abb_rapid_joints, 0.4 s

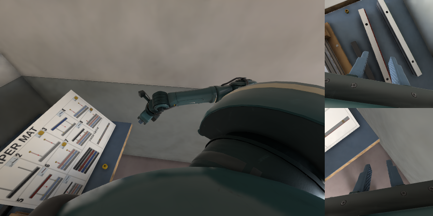R joints 40 64 -62 121 -138 60 43, 451 -238 128, 50 15 -85, 30 -95 0, 34. L joints 75 73 -89 92 -122 88 115, 434 545 174, -1 49 -87, 100 3 1, 46. Torso joints 438. Base. Camera 90 -54 607, 53 -46 -71, -66 -75 0
T_ROB_R: MoveAbsJ [39.8,63.8,-62.2,121.4,-138.1,60.2,42.8], vmax, fine, tool0;
T_ROB_R: g_MoveTo 33.6;
T_ROB_L: MoveAbsJ [75.2,73.3,-89.2,92.0,-122.2,88.3,114.9], vmax, fine, tool0;
T_ROB_L: g_MoveTo 45.8;
Set_torso [437.7];
Set_base [0.0,0.0,0.0];

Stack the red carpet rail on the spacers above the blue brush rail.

T_ROB_R: MoveAbsJ [39.7,63.7,-62.3,121.4,-138.1,60.2,42.8], vmax, fine, tool0;
T_ROB_L: MoveAbsJ [70.6,68.4,-92.2,69.3,-115.4,83.6,124.3], vmax, fine, tool0;
